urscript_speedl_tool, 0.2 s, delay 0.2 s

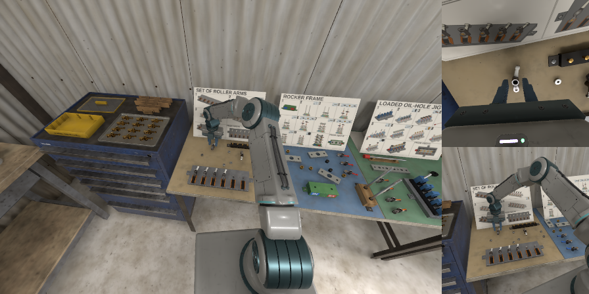R -46 722 679, -1 100 -1, 97 1 -25, 30. Base. Head -4 48. Camera 757, 0 74 67, 100 0 0

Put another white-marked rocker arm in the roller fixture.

speedl(in_tool([0.000, -0.001, 0.005, 0.00, 0.00, 0.00]), a=5)
rq_move(186)
set_base([0.000, 0.000, 0.00])
set_head([0.00, 0.00])
